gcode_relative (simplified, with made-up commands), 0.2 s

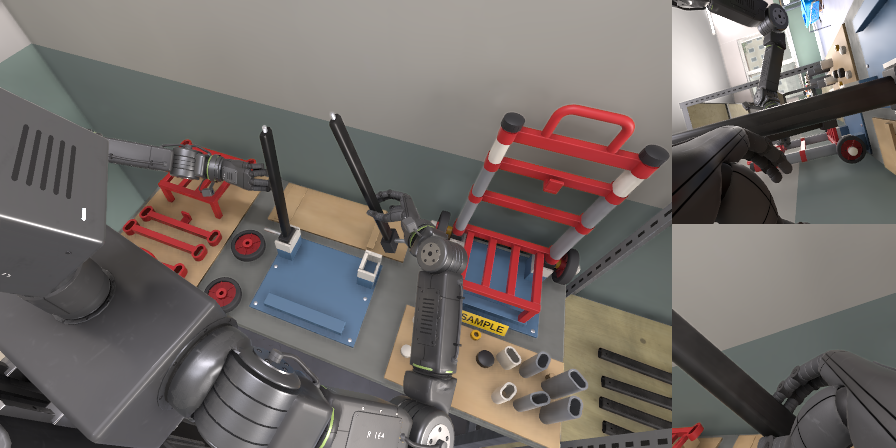R 521 -143 261, -9 91 -41, 99 12 4, 26, tips 13 18 105, 20 56 105, 5 57 105, -9 35 47, -18 35 43. L 484 124 224, 82 -45 -36, 35 89 -30, 44, tips 12 -10 104, 19 -67 105, 5 -68 105, -8 -34 56, -18 -33 50. Base. Camera 71 -330 890, 47 31 -83, 54 -84 0

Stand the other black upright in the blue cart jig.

T1 G91 G1 X-13.7 Y-12.5 Z4.6 A7.5 B2.0 C-0.1 S10.8
T1 M100 (thumb) 1.7 0.8 0.1
T2 G91 G1 X5.2 Y2.2 Z-4.6 A-3.0 B4.5 C6.1 S44.3
